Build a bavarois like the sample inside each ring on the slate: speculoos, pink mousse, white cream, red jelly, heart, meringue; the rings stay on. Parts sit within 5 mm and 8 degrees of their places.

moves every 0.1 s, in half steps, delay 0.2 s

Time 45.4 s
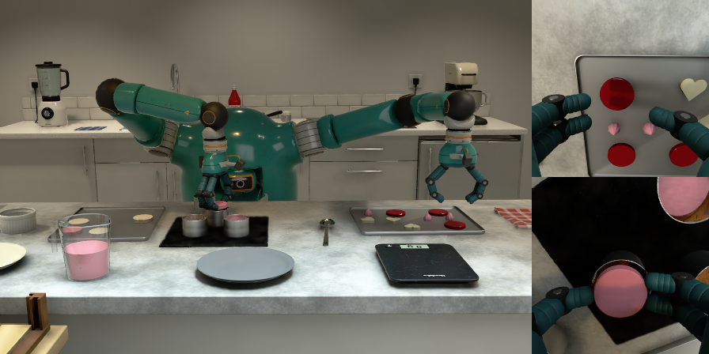C512 R465604631500600500457500410044t500468630i512529630m488530631e397534659 L614598618500600500400500503054t500536633i512465634m488465634e601549691

R500500500
hold
R500498500t500501500m500499500
R501496502t500499501i500501500m500501500
R501494502t500498503i500502501m500502501
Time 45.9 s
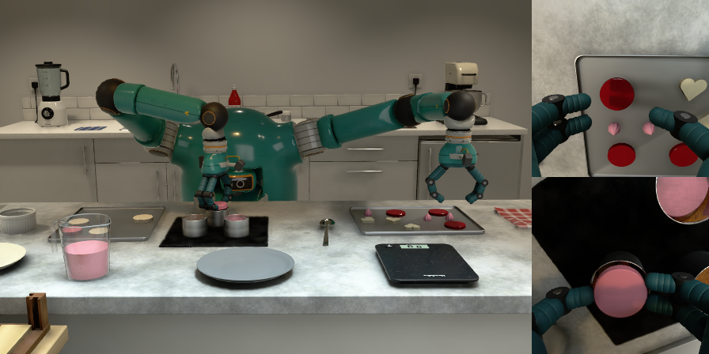C512 R465604631500600500457500410044t500468630i512529630m488530631e397534659 L614598618500600500400500503054t500536633i512465634m488465634e601549691

R500492500t500497504i500503502m500504502
R500488500i500503502m500503502
R497484500t500500499i500504504m500503503
R486482498t500500499i500503503
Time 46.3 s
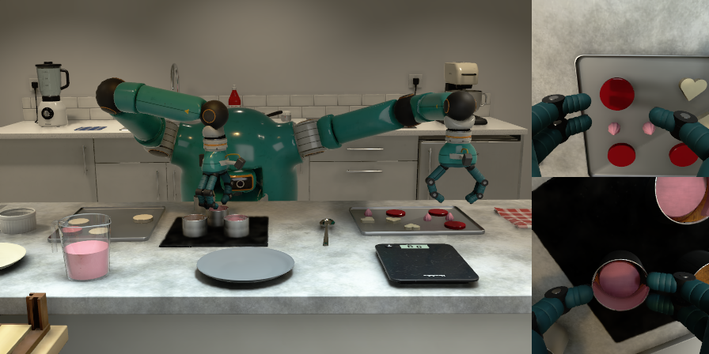C512 R465602631500600500457500410049t500465633i512531631m488532632e397534659 L614598618500600500400500503054t500536633i512465634m488465634e601549691

R469480495e478488513
R439484489
R414488485
R399496480t500499501
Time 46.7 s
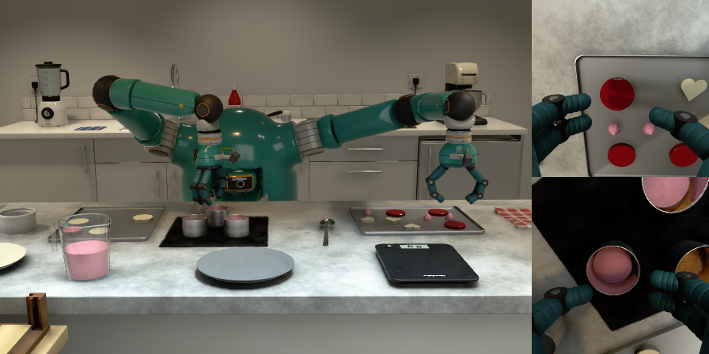C512 R461598630500600500457500410052t500465632i512535634m488535634e394532661 L614597618500600500400500503054t500536633i512465634m488465634e601549691

R396498480e430508532
R394500481
R394498481
R393502479
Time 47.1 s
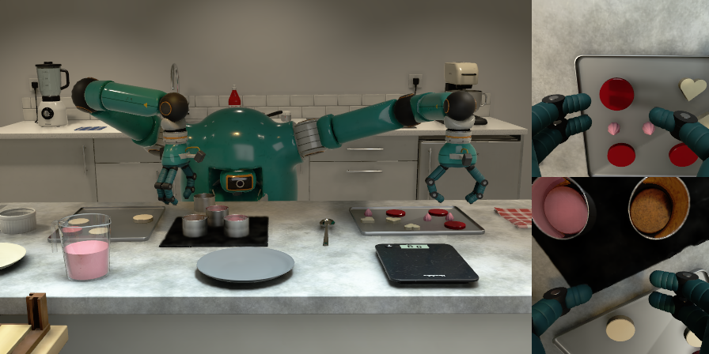C512 R436597626501600500457500410053t500464633i512535634m488535634e375535669 L614598618500600500400500503054t500536633i512465634m488465634e601549691

R393500479
R393500479500500503500e454514535
R396500480e461510535
R396500480e464512532
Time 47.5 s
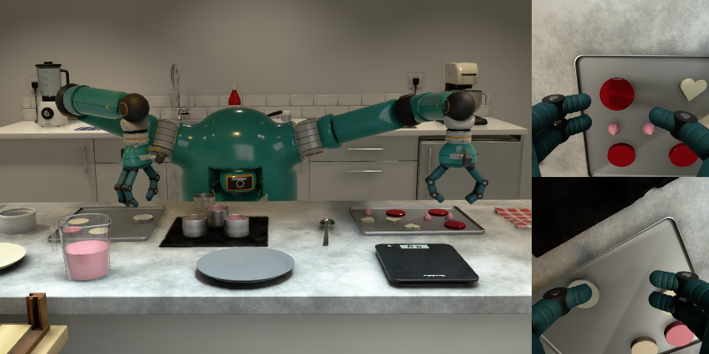C512 R415597622501600500457500410053t500464633i512535634m488535634e365538675 L614598618500600500400500503054t500536633i512465634m488465634e601549691

R396502480e468516527
R396506480e473516524
R404514481e478516520
R422522486
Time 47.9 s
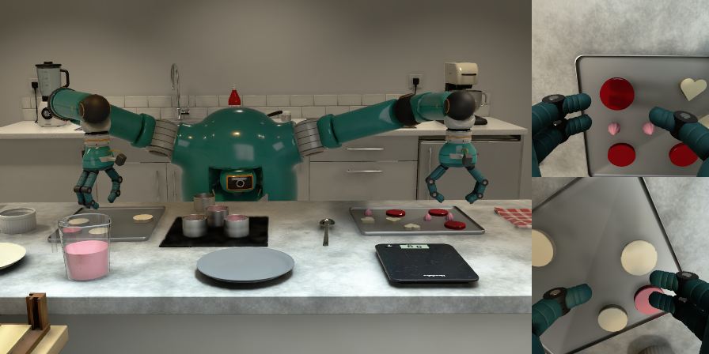C512 R393598618501600500457500410053t500464633i512535634m488535634e356541682 L614597618500600500400500503054t500536633i512465634m488465634e601549691

R444532490
R471532493
R491526497
R500514500
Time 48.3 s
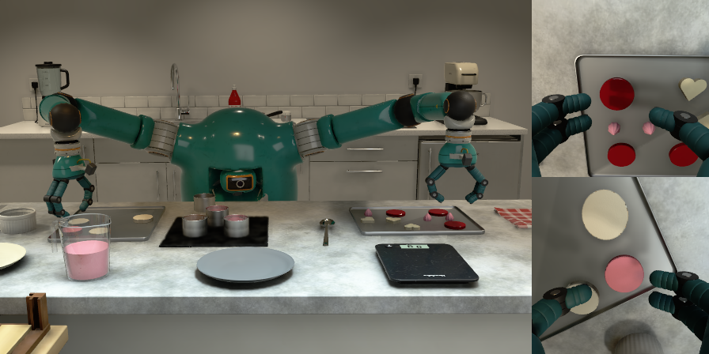C512 R377603615500600500457501410053t500464633i512535634m488535634e352545685 L614597618500600500400500503054t500536633i512465634m488465634e601549691

hold
R500500500
hold
R500502500
R502514499
R502526499
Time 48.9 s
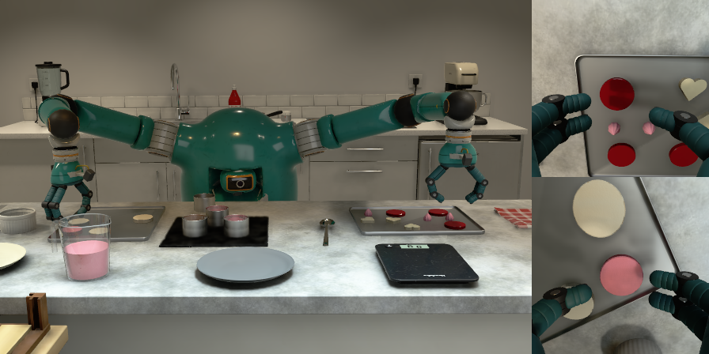C512 R377606615500600500457500410053t500464633i512535634m488535634e352546685 L614597618500600500400500503054t500536633i512465634m488465634e601549691

R500532500
R500532500
R500526500
R500518500
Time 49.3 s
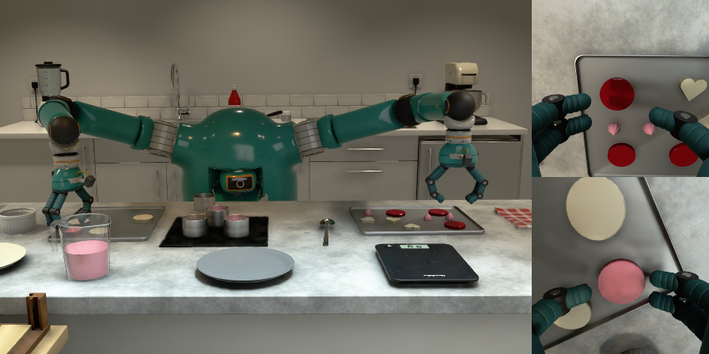C512 R377611615500600500457500410053t500464633i512535634m488535634e352547685 L614598618500600500400500503054t500536633i512465634m488465634e601549691

hold
hold
hold
Rt500505496i500495496m500495496
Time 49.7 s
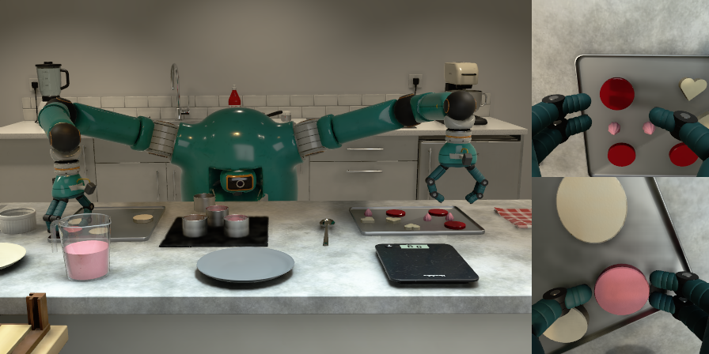C512 R377614615500600500457500410053t500464633i512535634m488535634e351549685 L614598618500600500400500503054t500536633i512465634m488465634e601549691

hold
Rt500504497i500495497m500495497
R500500500t500497502i500501500m500501500
Rt500499502i500500501m500500501
hold
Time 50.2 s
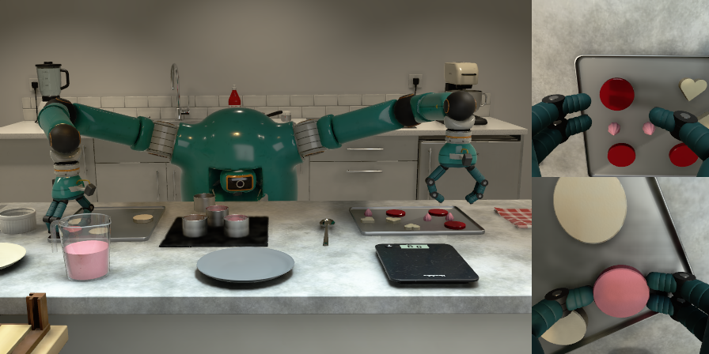C512 R377615615500600500457500410046t500467630i512531631m488531631e351549684 L614598618500600500400500503054t500536633i512465634m488465634e601549691

Rt500502500i500499499m500498499
hold
hold
R500498500t500502498i500498499m500498499
